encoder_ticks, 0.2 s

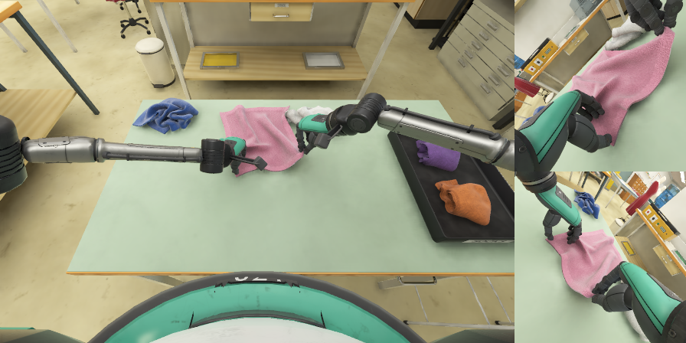R joints 61 54 -80 103 60 -43 14, 489 -139 882, 0 0 -100, 77 64 -1, 0, tips 16 39 126, 22 51 126, 8 52 126, -13 47 122, -28 49 109. L joints 73 36 -108 101 20 -53 86, 480 58 818, 7 -1 -100, -97 21 -7, 39, tips 15 -19 125, 21 -73 126, 4 -73 126, -13 -73 122, -27 -75 110. Torso joints 328. Base. Head 0 54. Camera 92 0 1371, 54 0 -84, 0 -100 0
2740,2666,1140,3222,2732,1562,2203,0,16,39,126,22,51,126,8,52,126,-13,47,122,-28,49,109,2876,2453,816,3198,2276,1443,3024,39,15,-19,125,21,-73,126,4,-73,126,-13,-73,122,-27,-75,110,328,0,0,2048,2048,2667

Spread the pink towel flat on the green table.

2740,2665,1140,3222,2732,1561,2202,0,21,82,100,18,27,113,5,39,119,-13,46,122,-28,49,109,2893,2451,804,3179,2340,1488,2959,43,16,-15,125,21,-72,126,3,-72,126,-13,-72,122,-27,-75,110,328,0,0,2048,2048,2667
